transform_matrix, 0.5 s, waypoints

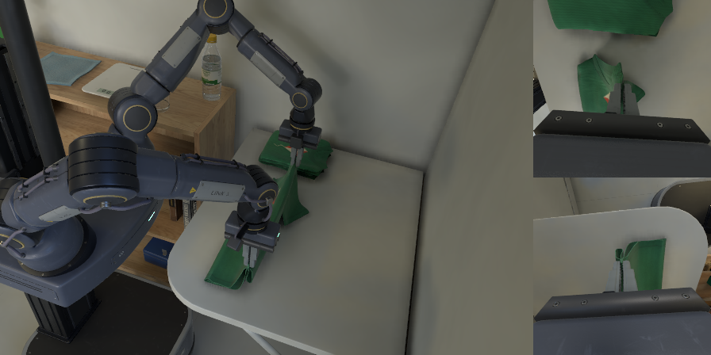R 480 -17 882, 0 0 -100, -100 0 0, 3. L 476 377 882, 0 0 -100, 100 0 0, 4. Base. Camera 667 -640 1684, -20 74 -65, 94 32 8
right matrix: 0.000 -1.000 0.004 0.480 -1.000 0.000 0.000 -0.017 0.000 -0.004 -1.000 0.882; gripper: 0.003
left matrix: 0.003 1.000 0.002 0.476 1.000 -0.003 0.001 0.377 0.001 0.002 -1.000 0.882; gripper: 0.004
base: 0.000 0.000 0.000

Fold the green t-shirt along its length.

right matrix: -0.001 -1.000 0.002 0.438 -1.000 0.001 -0.001 -0.017 0.001 -0.002 -1.000 0.917; gripper: 0.001
left matrix: 0.003 1.000 0.000 0.433 1.000 -0.003 0.001 0.378 0.001 0.000 -1.000 0.918; gripper: 0.001
